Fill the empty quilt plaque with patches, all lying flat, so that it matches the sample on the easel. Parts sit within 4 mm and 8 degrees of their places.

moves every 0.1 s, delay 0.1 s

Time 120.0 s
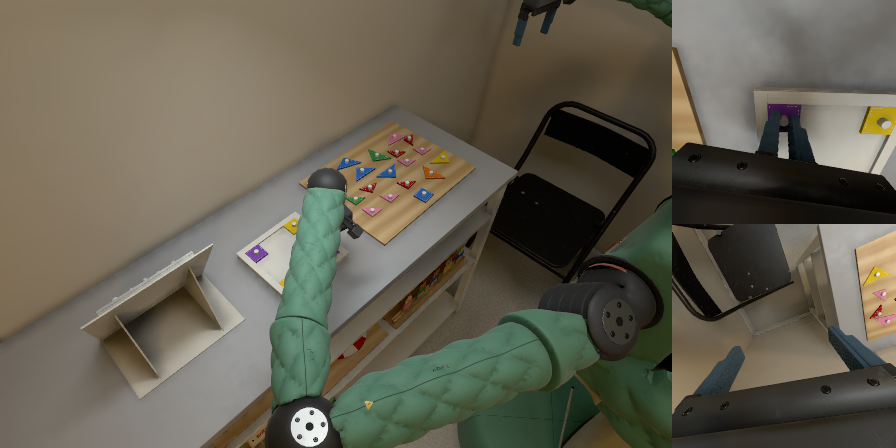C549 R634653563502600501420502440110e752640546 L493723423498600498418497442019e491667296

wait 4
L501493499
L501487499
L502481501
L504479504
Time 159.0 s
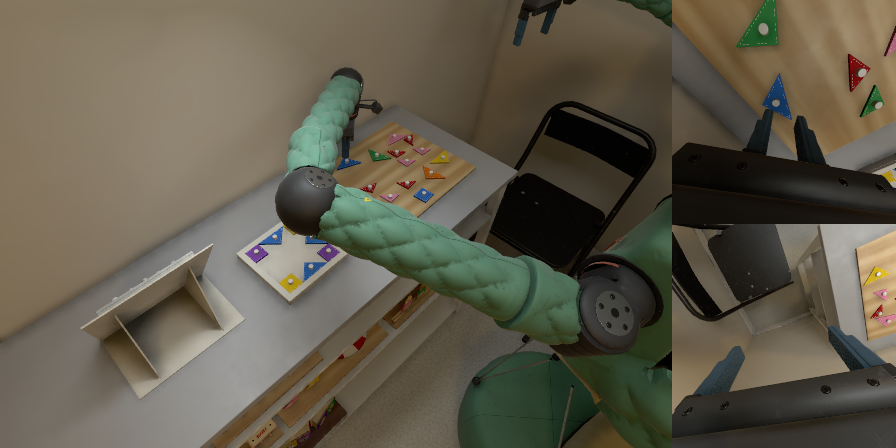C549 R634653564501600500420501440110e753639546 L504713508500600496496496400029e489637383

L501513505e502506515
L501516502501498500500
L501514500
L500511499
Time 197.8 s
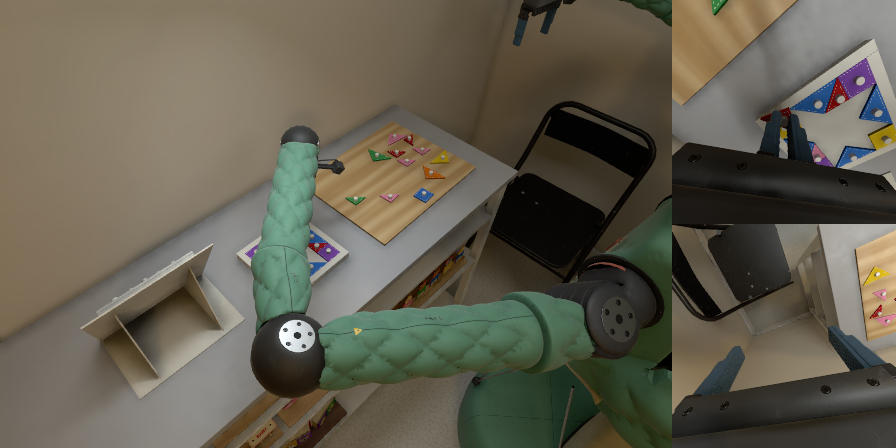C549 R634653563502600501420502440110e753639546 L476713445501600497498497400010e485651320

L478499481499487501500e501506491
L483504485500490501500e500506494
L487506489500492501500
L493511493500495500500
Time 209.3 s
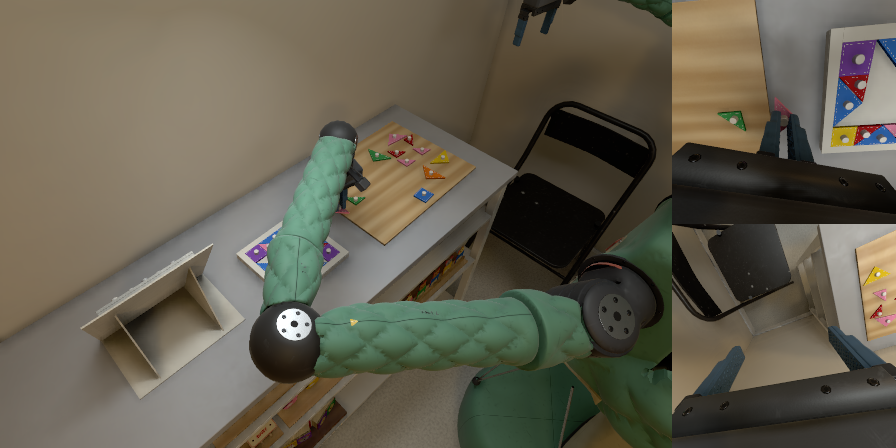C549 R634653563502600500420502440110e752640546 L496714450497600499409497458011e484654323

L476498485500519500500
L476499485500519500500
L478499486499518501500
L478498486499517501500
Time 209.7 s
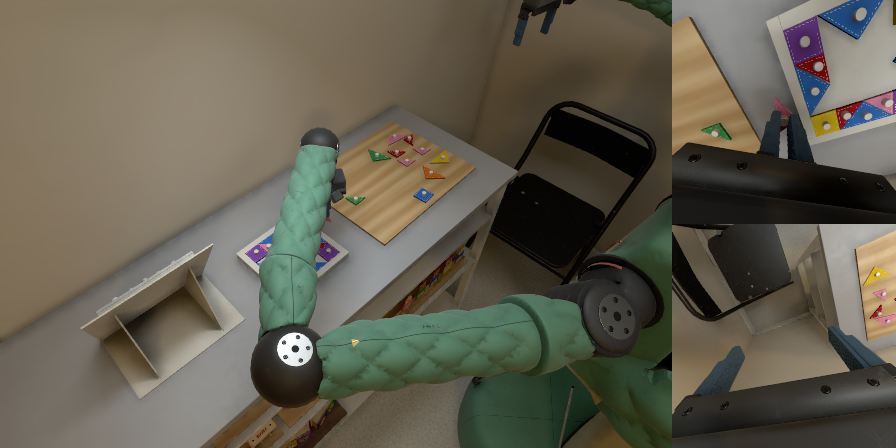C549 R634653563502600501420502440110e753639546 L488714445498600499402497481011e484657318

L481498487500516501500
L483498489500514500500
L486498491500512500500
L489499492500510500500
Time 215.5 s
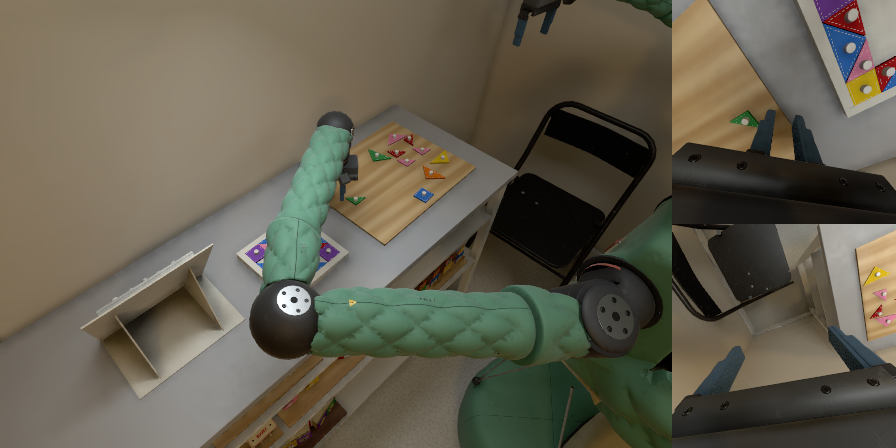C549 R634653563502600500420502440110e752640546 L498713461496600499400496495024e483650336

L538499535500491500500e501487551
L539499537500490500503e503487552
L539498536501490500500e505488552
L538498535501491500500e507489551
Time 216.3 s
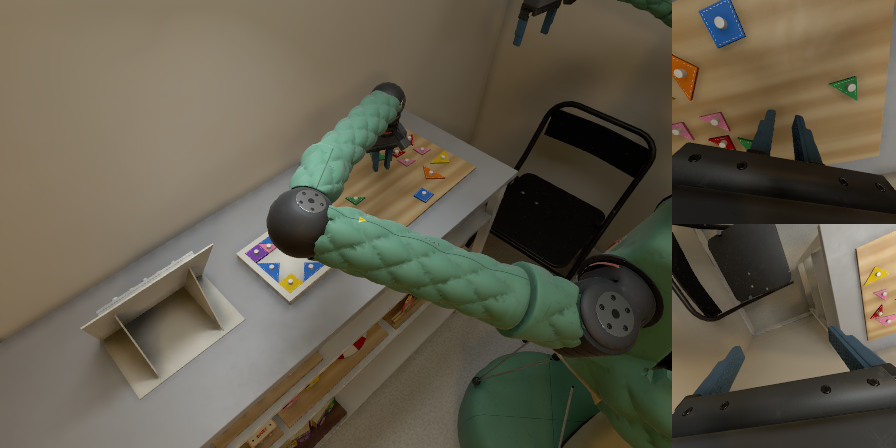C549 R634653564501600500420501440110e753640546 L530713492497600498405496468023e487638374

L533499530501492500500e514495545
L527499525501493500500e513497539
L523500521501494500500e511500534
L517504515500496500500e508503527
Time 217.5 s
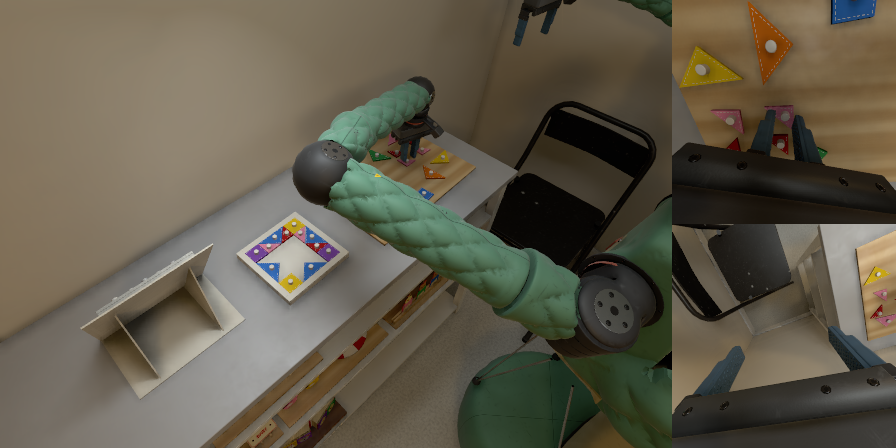C549 R634653564501600500420501440110e753639546 L550722511497600498412496452023e494637400

L500505499
hold
hold
L500498499500500500496
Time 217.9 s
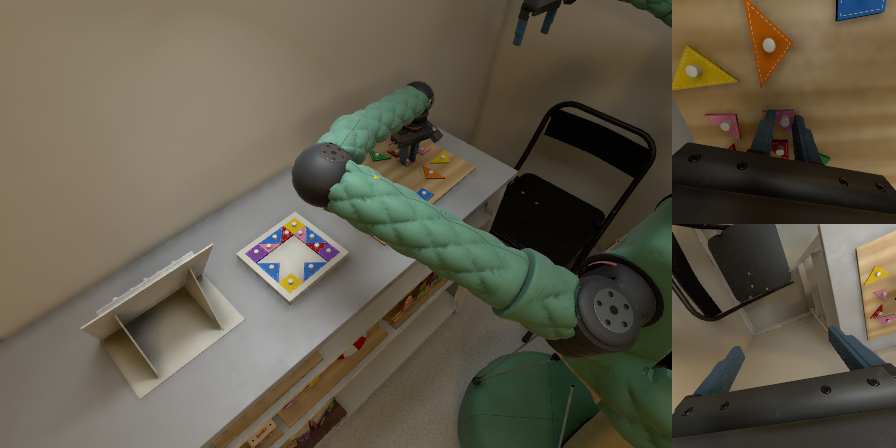C549 R634654564501600500420501440110e753639546 L550725511497600498412496452023e494639401

hold
hold
L500499499500500500496
hold
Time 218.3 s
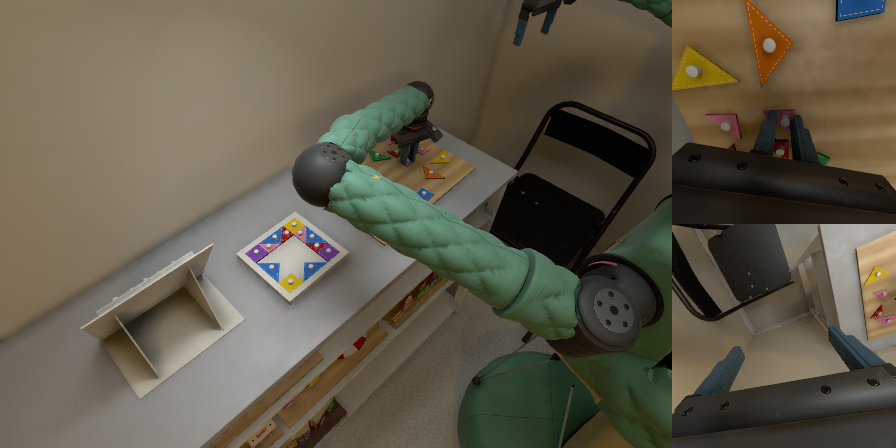C549 R634653564501600500420501440110e753639546 L550725511497600498412496452015e494639401

L500498498500500500496
hold
L499498499500500500497
hold
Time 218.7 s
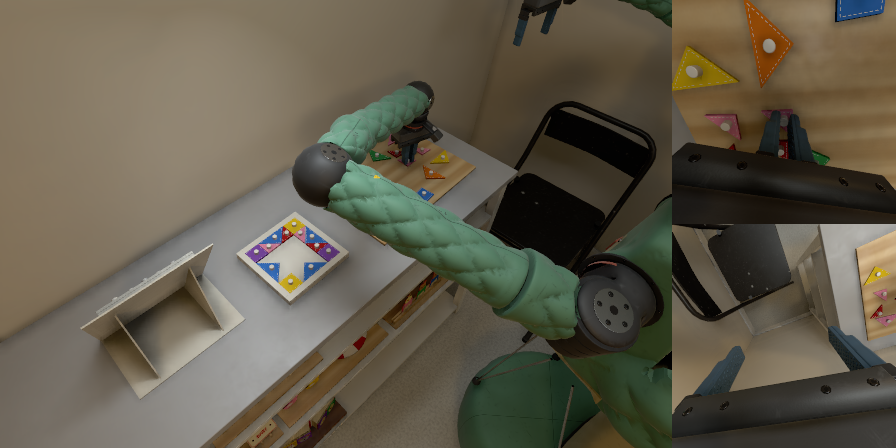C549 R634654564501600500420501440110e753639546 L550725511497600498412496452012e494639401

L500499499
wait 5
L499499498
hold
L499499498
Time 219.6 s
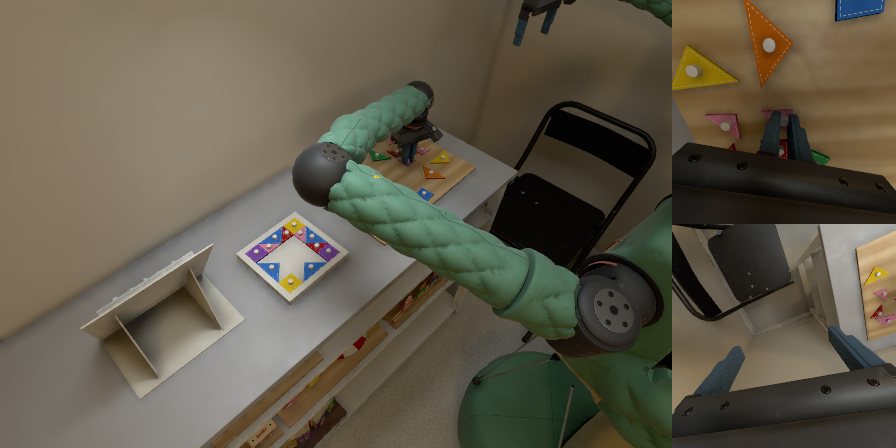C549 R634654564501600500420501440110e753639546 L550725511497600497412496452011e494639401

hold
hold
L500493498e502499503
L500486498e502496501
L499478497501499500500e502494499
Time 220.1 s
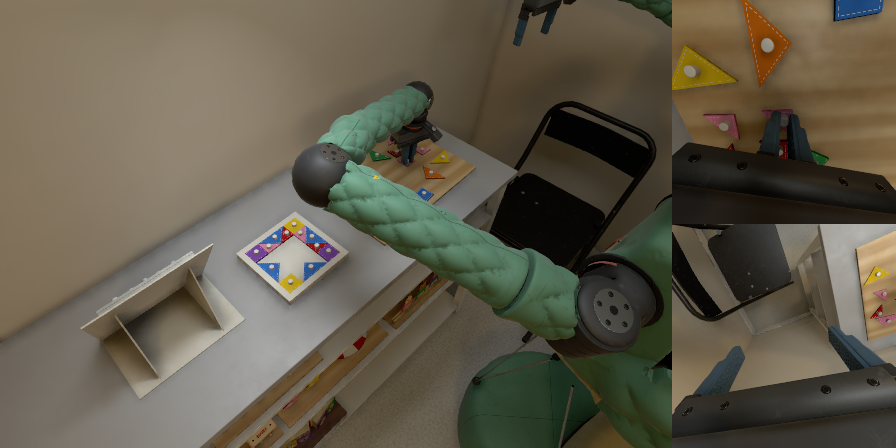C549 R634654564501600500420501440110e753639546 L549724511497600497412496452011e494639401

L497475496e501494496
L494477492500497500500e499495493
L491483489500495500500e497497491
L487490484500493499500e495500486
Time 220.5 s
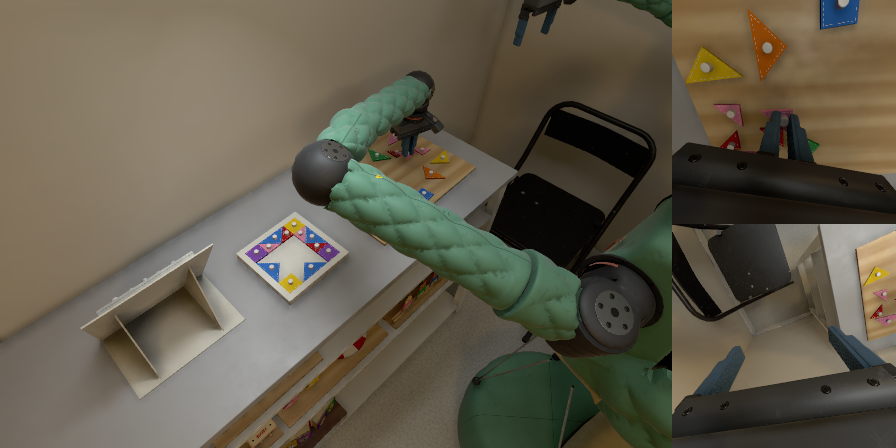C549 R634653564501600500420501440110e753640546 L548715509497600498413496451011e494635397

L484496480500492499500
L480498475500489500500
L477497470500487500500
L474498466500485500500e490504466
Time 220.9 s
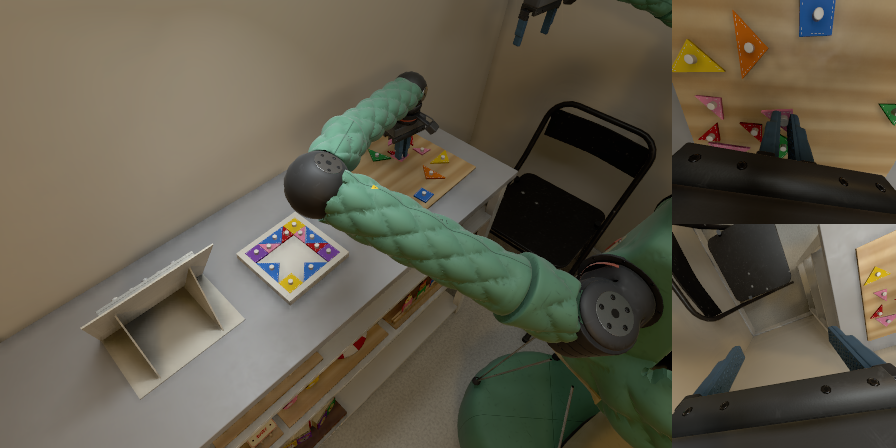C549 R634654564501600500420501440110e752640546 L542713502498600498420497440011e491634387

L470500462500483500500e490504462
L468500459500482500500e490506458
L468499458500482500500e491509457
L466499456499481500500e492511454
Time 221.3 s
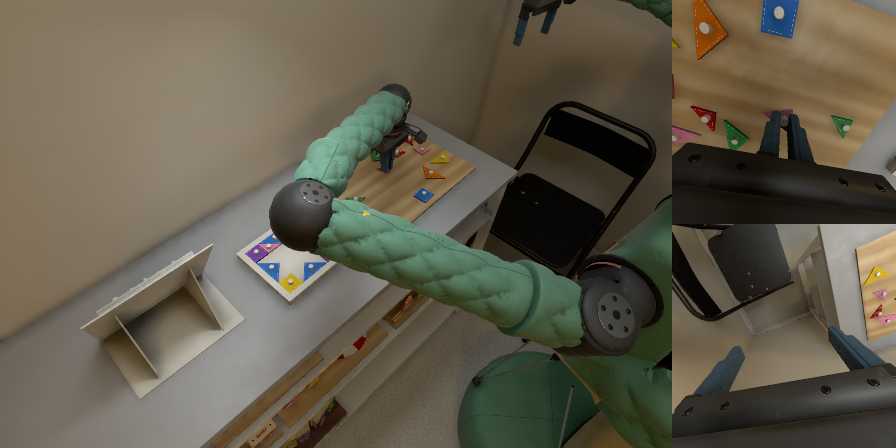C549 R634653564501600500420501440110e753639546 L530713487499600498436497423011e487635369

L466498457500481500500e494512454
L467499457500482500500e496513455
L467499458499482501500e497514456
L466499457499481501500e499516456
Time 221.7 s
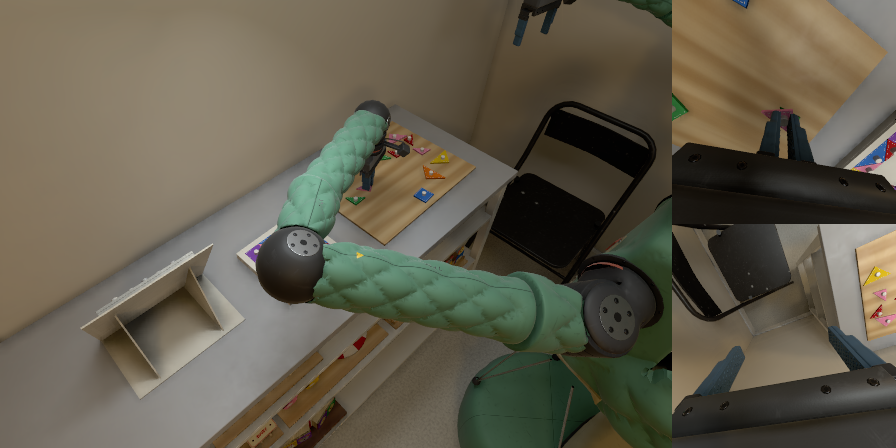C549 R634653563501600500420501440110e753640546 L516713469499600498458498409011e484639348

L467499458500481500500e500516456
L467499458500481500500e502518457
L466499458499481500500e503518459
L466499457499481500500e504521460
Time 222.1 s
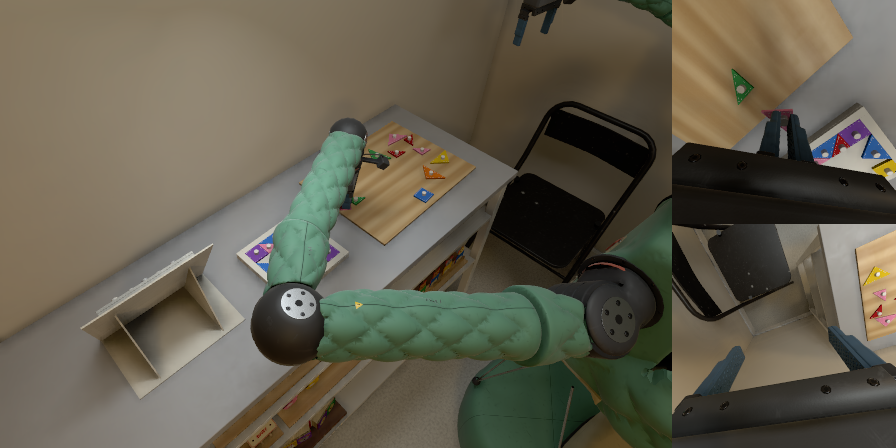C549 R634653563501600501420501440110e753640546 L502713452500600498484498401011e485646327

L467497458500481500500e506520461
L468498458500481501500e507522462
L468498458499482501500e508523465
L469497460499482500500e508521469
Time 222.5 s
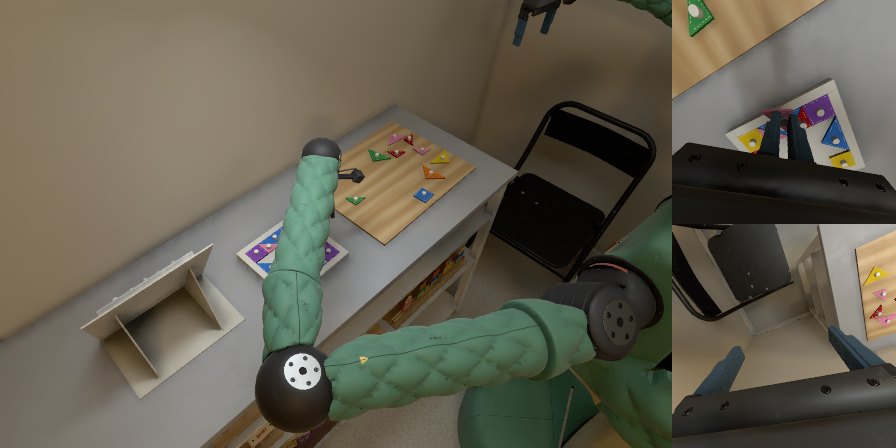C549 R634653563502600500420502440110e753640546 L488713434501600497512497401011e488656307

L469498461500483500500e509521471
L473498466500485501500
L477499468499486501500
L481498474499488500500
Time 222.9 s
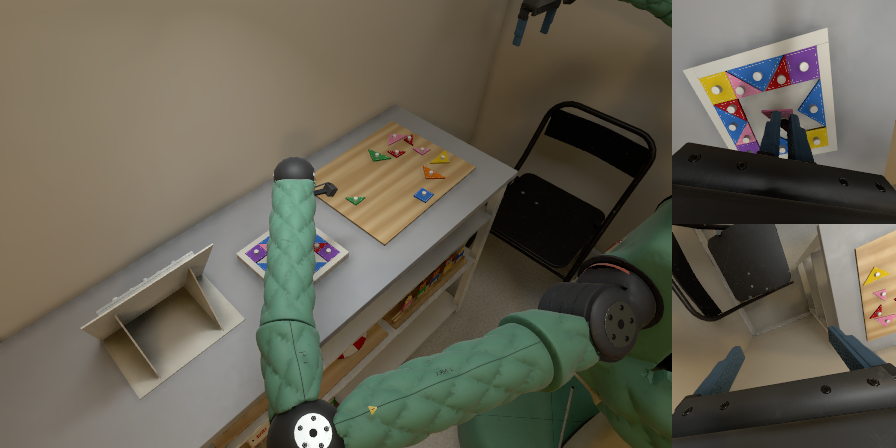C549 R634653563502600501420502440110e752640546 L475713418502600498535497406011e492667293

L483499478499490500500
L488503484500493501500
L491507488500495501500
L495510492500497500500
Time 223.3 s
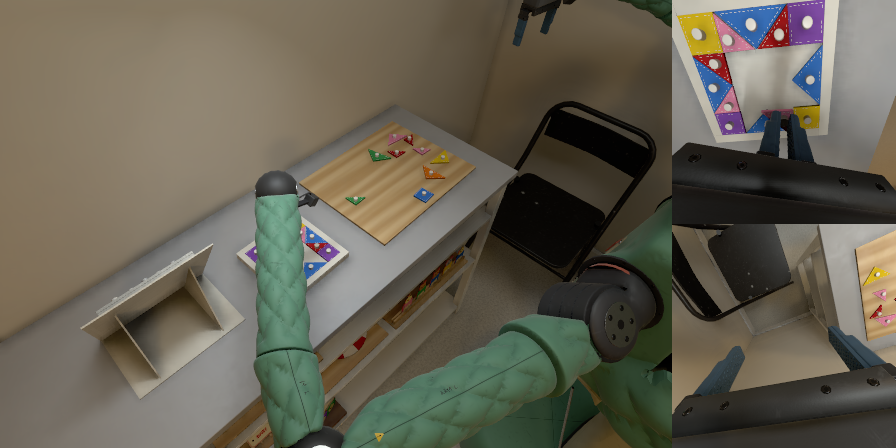C549 R634653563502600500420502440110e752640546 L467715408502600498549497413011e496674286

L498512496500498500500
L500511499
L501507500
L501502500
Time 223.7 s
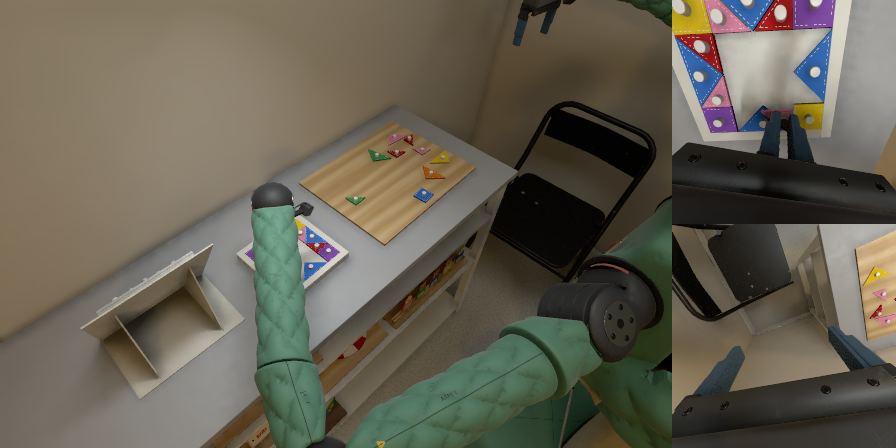C549 R634653563502600501420502440110e752640546 L466720407502600498552497414011e496675285

hold
hold
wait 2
L502498501
hold
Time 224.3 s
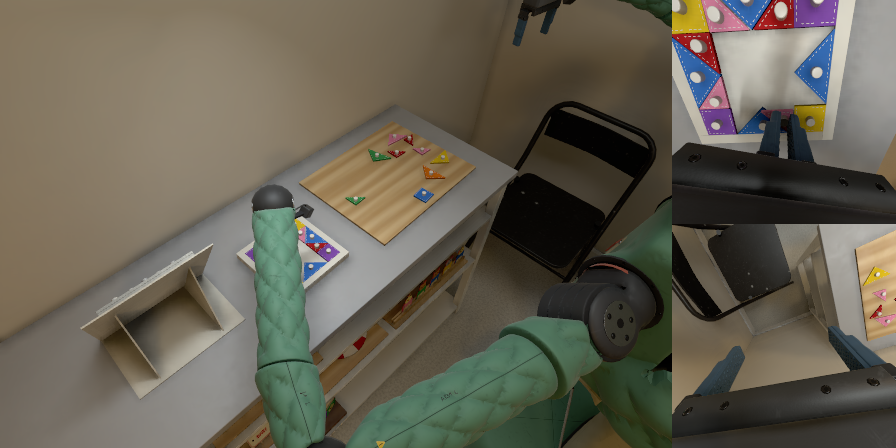C549 R634653563502600501420502440110e752640546 L466721407502600498552497414011e496675285

hold
L502498500
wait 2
L502499500
L503501500
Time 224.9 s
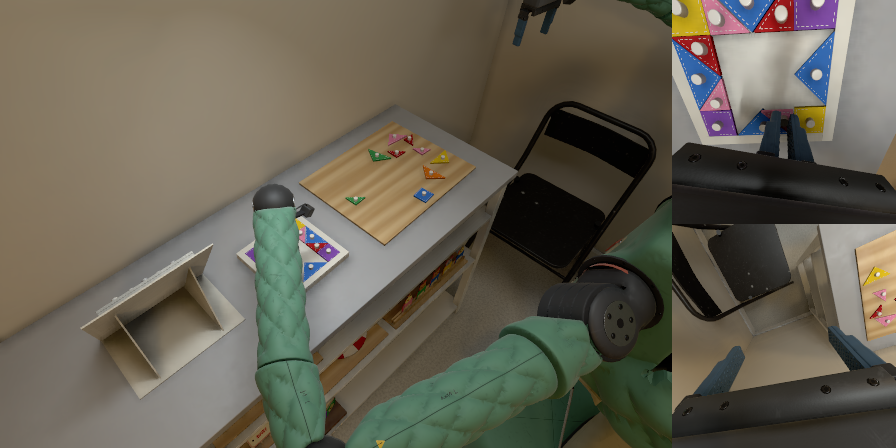C549 R634653563502600501420502440110e752640546 L466720407502600498552497414011e496675285

L502502500
L502503500
L502502500
L502501500
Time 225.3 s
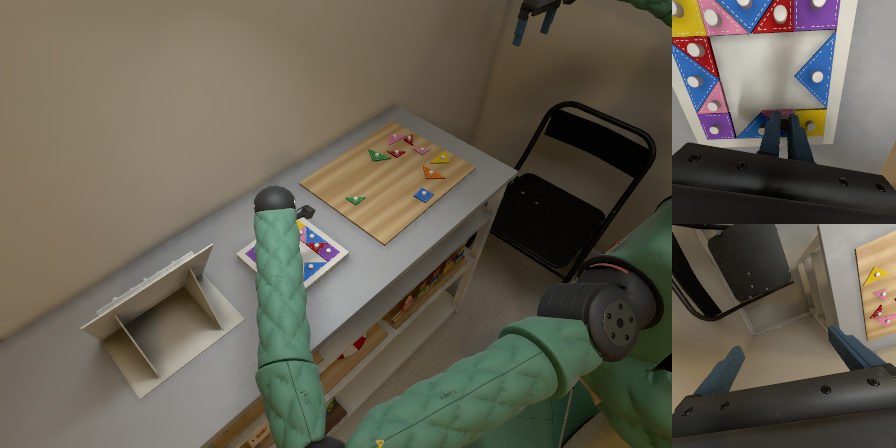C549 R634653563502600501420502440110e752640546 L467722408502600498552497414011e496675285

hold
L501499499
hold
L501498500
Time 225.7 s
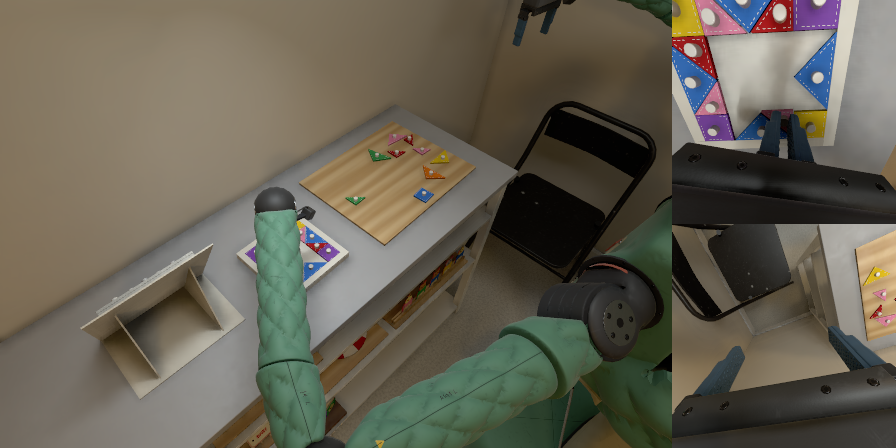C549 R634653563502600501420502440110e752640546 L467723407502600498552497414011e496676285

hold
L501498499
hold
L500498498
L500498498
hold
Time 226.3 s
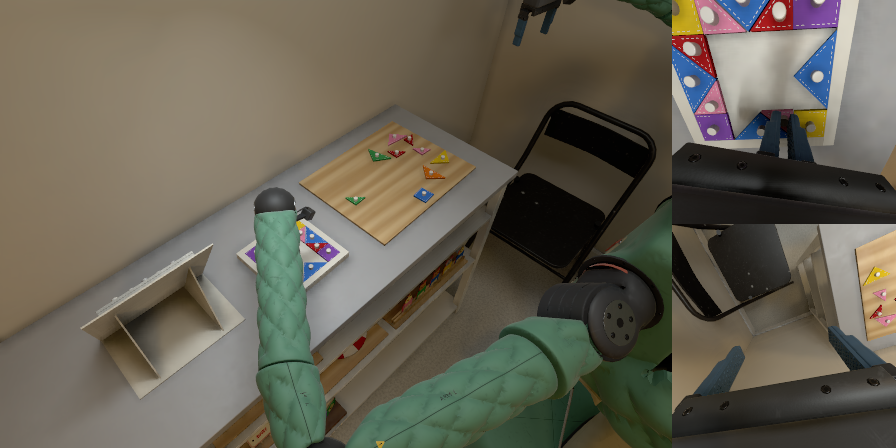C549 R634653563502600501420502440110e752640546 L467723407502600498552497414011e496676284

hold
hold
L502498500500500500509
hold
hold
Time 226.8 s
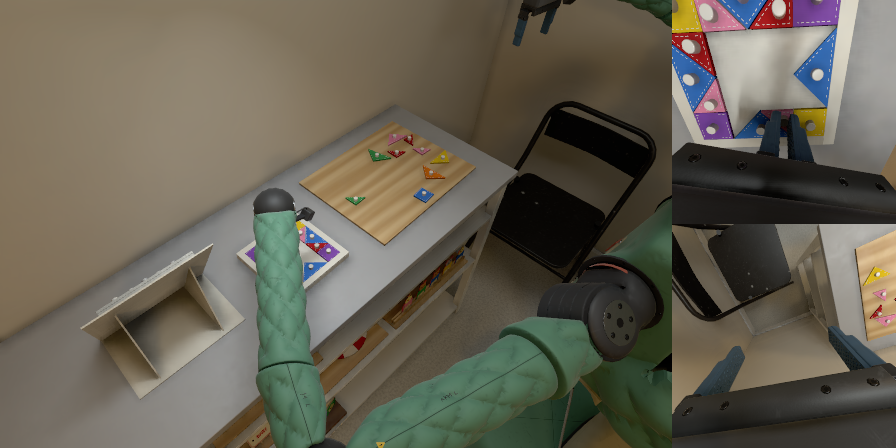C549 R634653563502600501420502440110e752640546 L466723407502600498552497414014e496676284

hold
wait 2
L501493500
L501488500
L502482501
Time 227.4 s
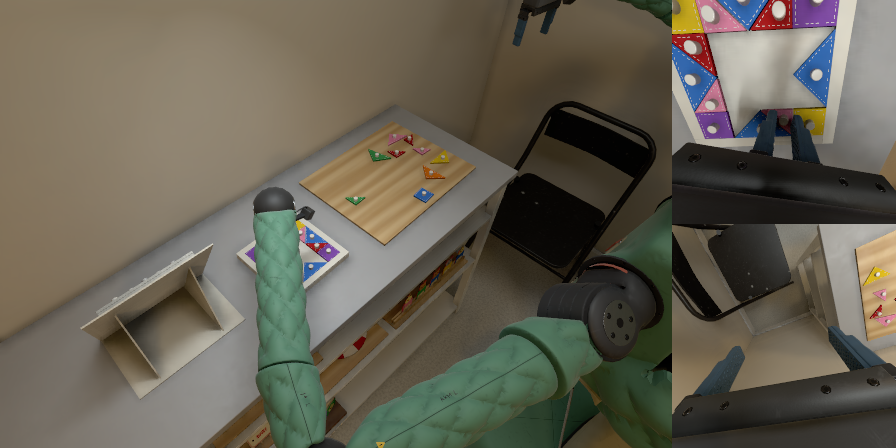C549 R634653563502600501420502440110e752640546 L467721407502600498552497414020e496676284

L504479503500501500500
L506480506
L508484510500502500500
L511490515500502500500
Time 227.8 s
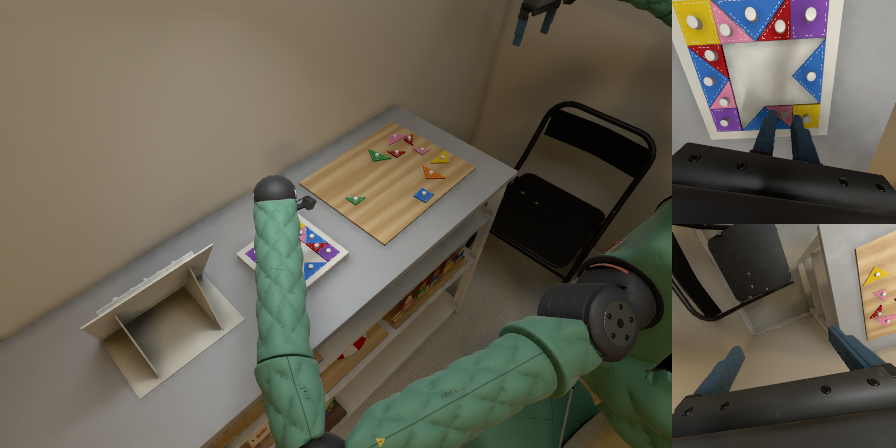C549 R634653563502600501420502440110e752640546 L468714409502600498551497414020e495674286

L514496519500503500500
L517499523500504500500
L520498527500504500500
L523497532500505500500
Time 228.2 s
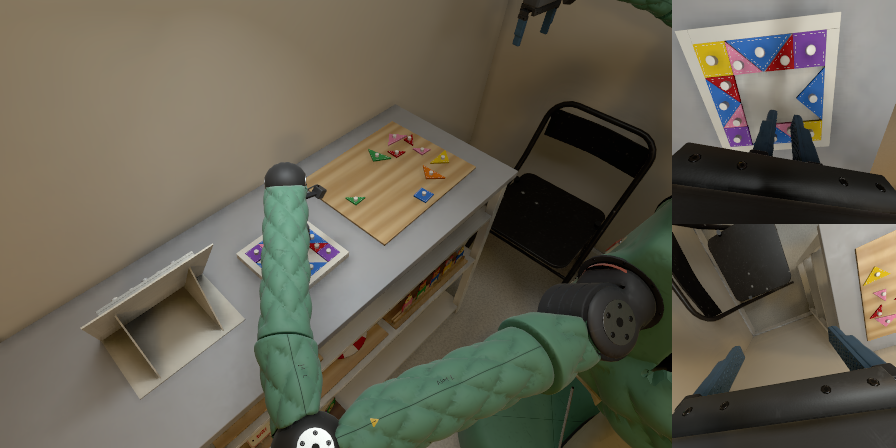C549 R634653563502600501420502440110e752640546 L474713419502600497546497411020e492668294

L526498536500506500500
L528498540500506500500e487473541
L530499542500506500500e488472546
L531498544501507500500e489473548
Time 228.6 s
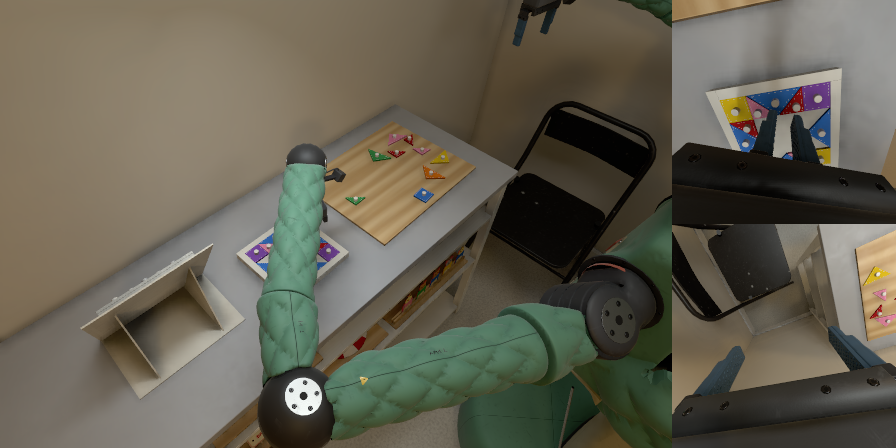C549 R634653563502600501420502440110e752640546 L484713433502600497539496408020e488661304

L531498544501507500505e490477550
L530497544500507500500e492477552
L530498543500506500500e494480553
L530499543501506500497e496482553
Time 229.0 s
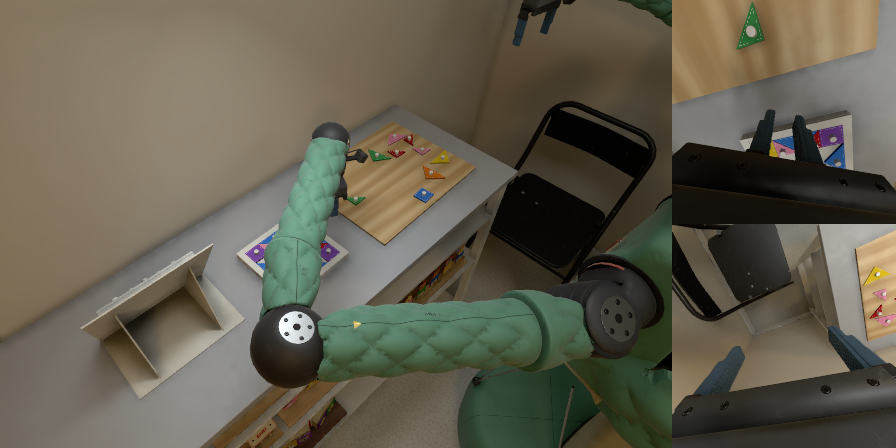C549 R634654563502600500420502440110e752640546 L497713453501600496529496404025e484649328

L530498542501507500500e497483553
L531499542501507500500e499485555
L531498542500507500500e501487556
L531498543500507500500e503489556
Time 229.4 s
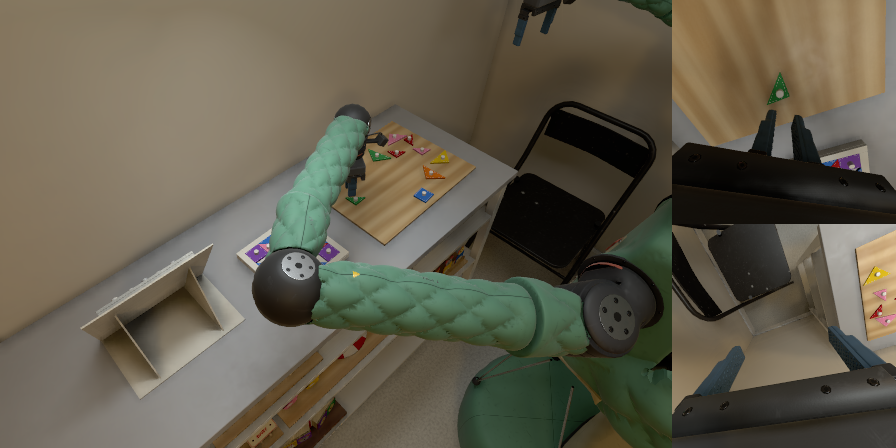C549 R634653563502600501420502440110e753639546 L508713469501600497521497402022e483643343

L531498542501507500500e504490555
L530499543501506500500e506491556
L529498543501506500504e508493556
L530499543500507500500e510496557
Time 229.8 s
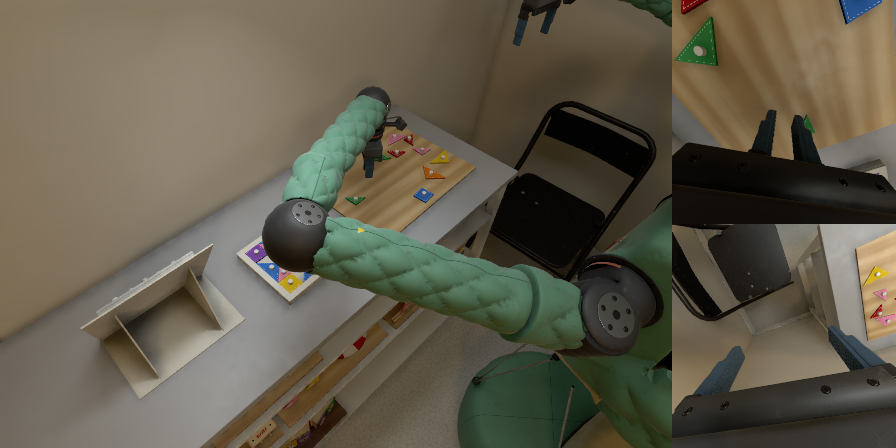C549 R634653563501600500420501440110e753639546 L520713487500600497512497401022e485638364

L529498541500507500500e511497553
L528498540501506500500e513498552
L525498537501506500500e513500548
L522498533501505500500e512502542
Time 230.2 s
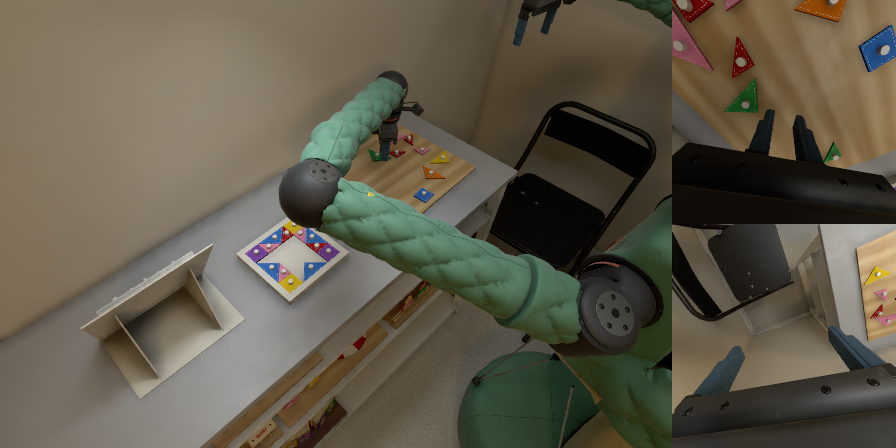C549 R634654564501600500420501440110e753640546 L532713505500600496502496400026e490635385

L519498529501504500500e512503538
L517500523501504500503e511504532
L514501518500503499500
L510504514500502500496
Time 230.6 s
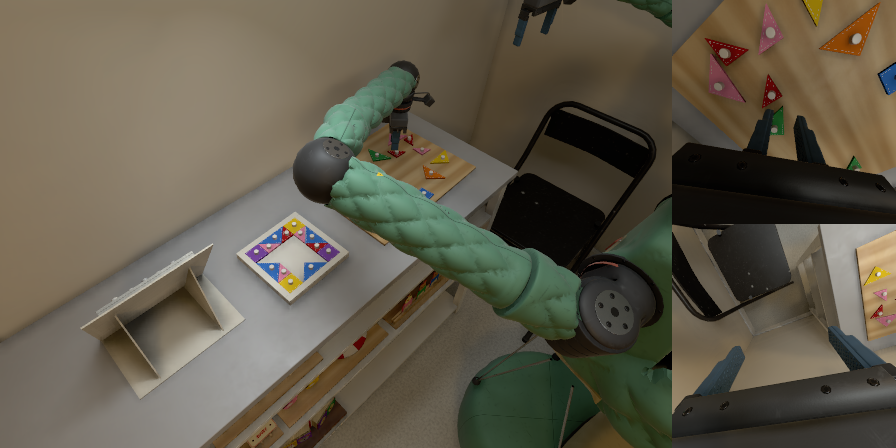C549 R634654564501600500420501440110e753640546 L540713516500600497496497400029e495634399

L507508510500502500500
L504513506
L502515503
L501513500
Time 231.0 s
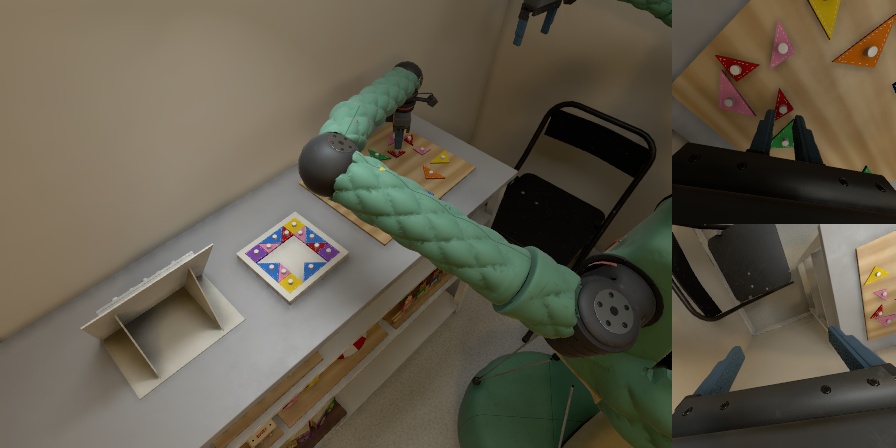C549 R634653564501600500420501440110e753639546 L543718521500600496494496400024e497636405

L501510499
L500509499
L500510499e501507507
L500508499
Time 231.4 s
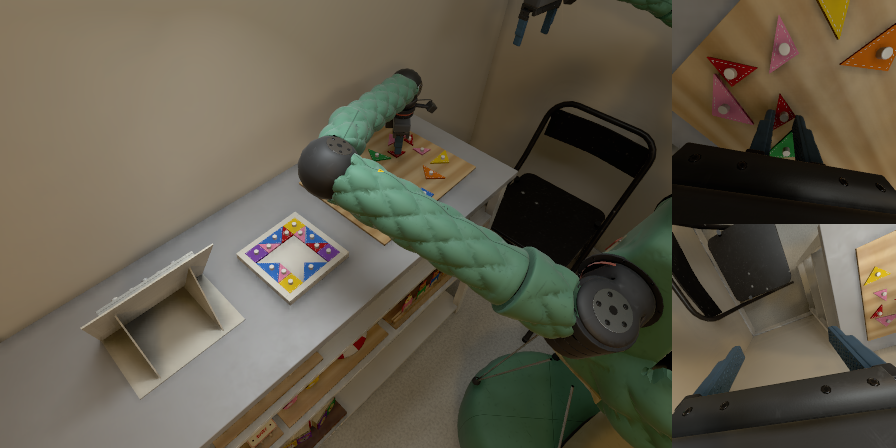C549 R634653564501600500420501440110e753640546 L543723521500600496494496400024e496639406

L500504499
L500501499
hold
L500499498501500500496
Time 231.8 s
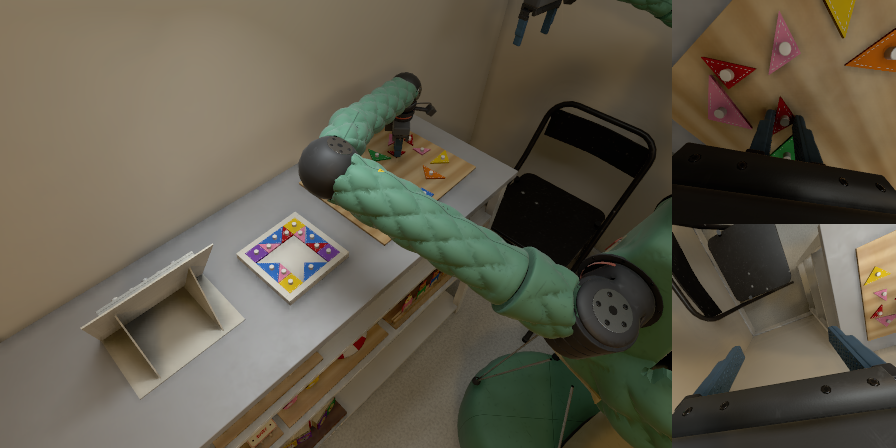C549 R634653564501600500420501440110e753640546 L543725521500600496494496400024e496640407

hold
L500498499500500500496
hold
L500499499500500500496
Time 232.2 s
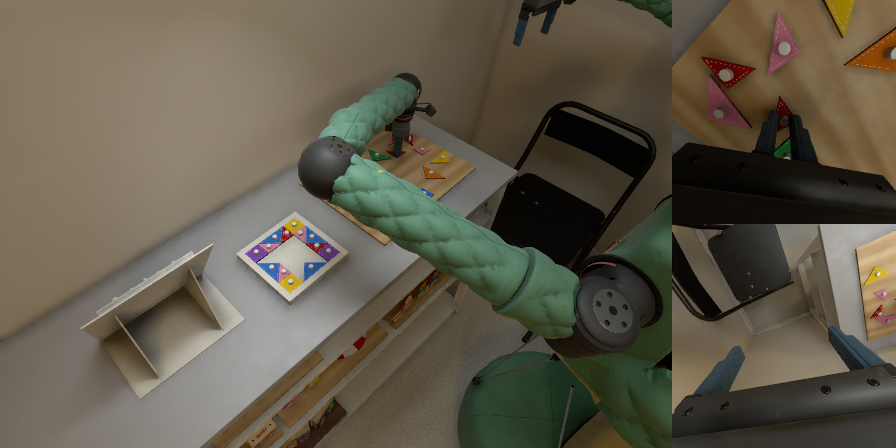C549 R634653564501600500420501440110e753640546 L543725521500600497494497400017e496640407

hold
L500499498500500500497
hold
L500498499500500500497
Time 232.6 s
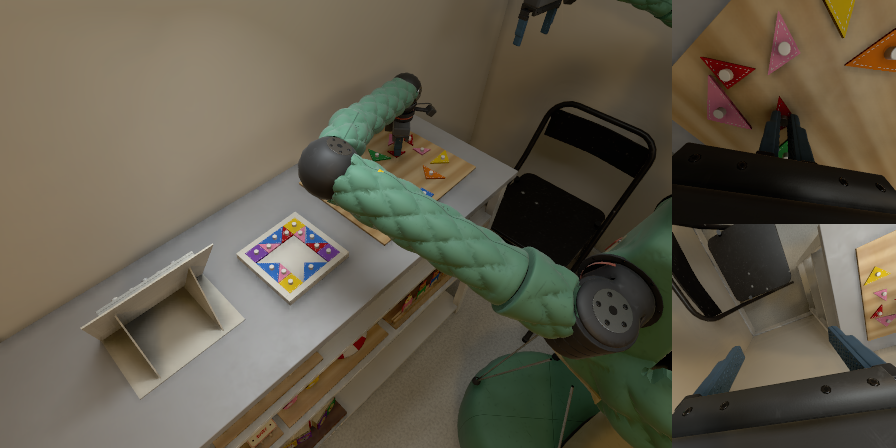C549 R634653564501600500420501440110e753640546 L543725521500600496494496400011e496640407

hold
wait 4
L499499497
hold
L499499498
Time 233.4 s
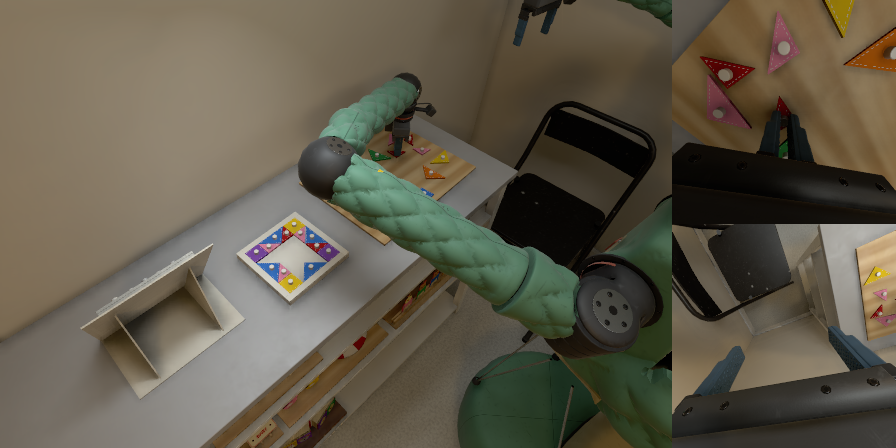C549 R634654564501600500420501440110e753640546 L543725521500600496494496400011e496640407

hold
hold
L500493499
L500486498
L499478497501501500500
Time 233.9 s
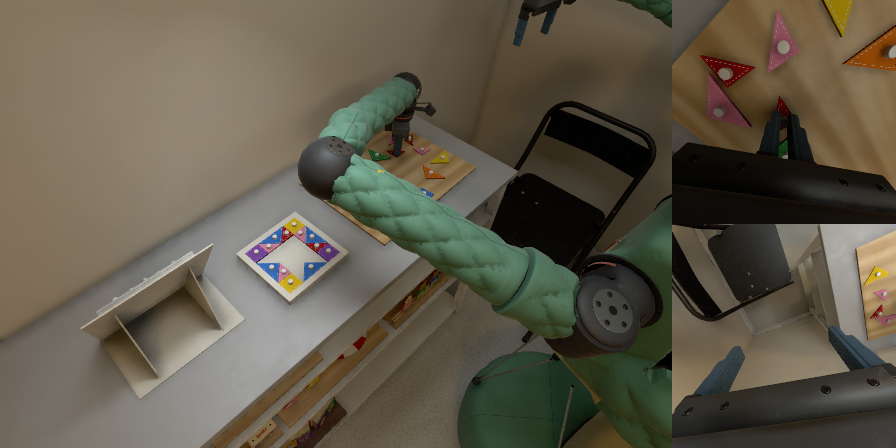C549 R634654564501600500420501440110e753640546 L543723521500600496494496400011e496640406

L498474495e501493498
L496476491500503500500e500494495
L493482487500504499500e497498492
L490491482500506499500
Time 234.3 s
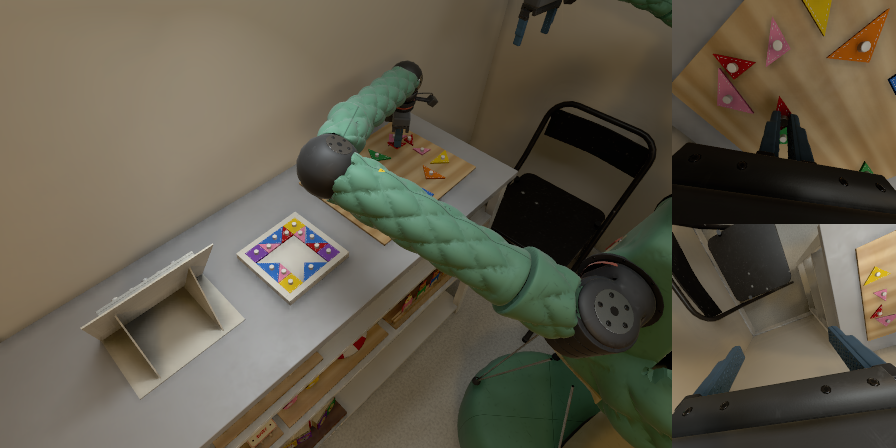C549 R634653564501600500420501440110e753639546 L542714518500600497491497400011e496636403

L487495478500508500500
L484499472500510500500
L481498468500512500500e488508473
L478498462500514500500e487508466
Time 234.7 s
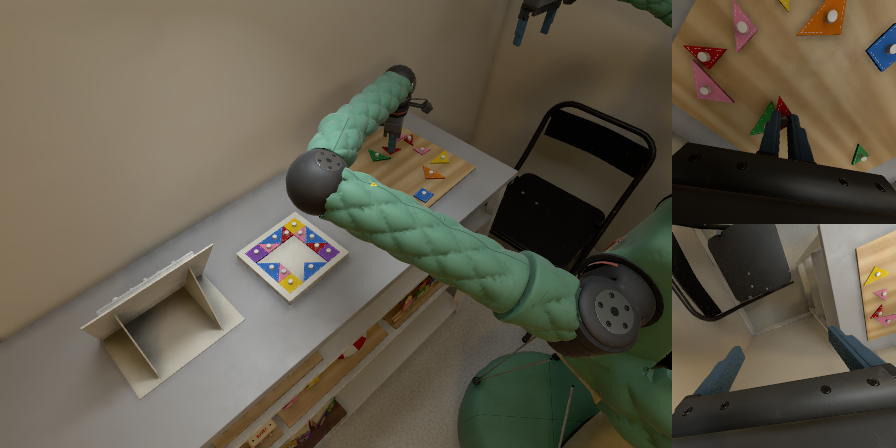C549 R634654564501600500420501440110e753639546 L536713509500600497479497402011e492637393

L476498459500516500500e487510462
L474499455500516500500e486513458
L472499453499517500500e487514455
L472499453499517500500e489514455
